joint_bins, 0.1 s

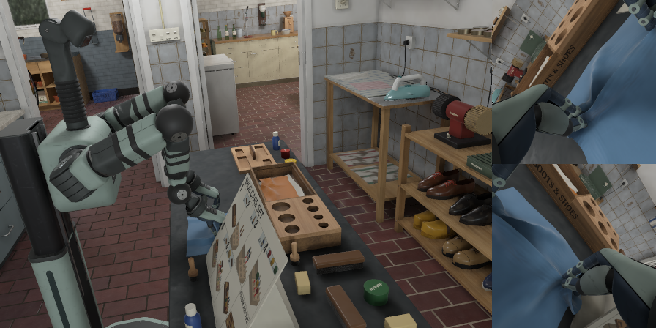R joints 119 12 38 133 51 40 21, 418 -126 36, 0 0 -100, 100 -2 0, 0, tips 14 36 105, 19 45 106, 2 40 104, -10 38 102. L joints 113 0 49 124 61 35 29, 417 44 28, 1 0 -100, -100 3 -1, 0, tips 13 -31 105, 18 -41 105, 3 -40 105, -11 -38 102. Torso joints 704. Base. Camera 359 -1210 728, 14 91 -39, 98 -19 -8

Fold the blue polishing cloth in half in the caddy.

131 128 129 129 129 126 129 0 128 128 128 128 128 128 128 128 128 128 128 128 131 129 129 129 128 126 128 0 128 128 128 128 128 128 128 128 128 128 128 128 128 128 128 128
